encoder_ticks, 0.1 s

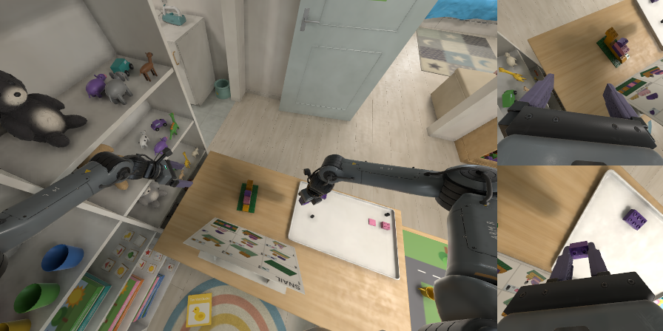R joints 72 60 -106 103 -61 -15 -56, 395 -341 123, 0 0 -100, 12 -99 0, 31. L joints 89 37 -117 75 -33 25 -115, 612 173 234, 13 -54 -83, -96 -29 4, 94. Torso joints 635. Base. Camera 224 -17 891, 48 -13 -87, -26 -97 0
2871,2725,837,3220,1359,1872,1408,31,3064,2472,713,2901,1671,2334,743,94,635,0,0,2048

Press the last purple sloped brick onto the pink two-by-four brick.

2877,2623,848,3196,1327,1867,1583,0,3063,2472,713,2901,1671,2334,743,94,635,0,0,2048
